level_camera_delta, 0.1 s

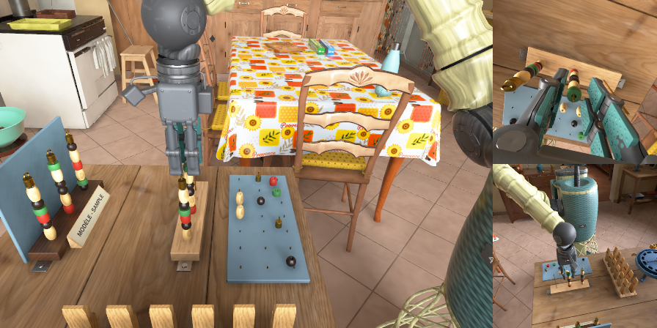R -96 293 466, 0 100 0, -3 0 100, 29. Camera 427, 2 54 84, 100 -4 0

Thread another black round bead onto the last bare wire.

R541499498500504500500
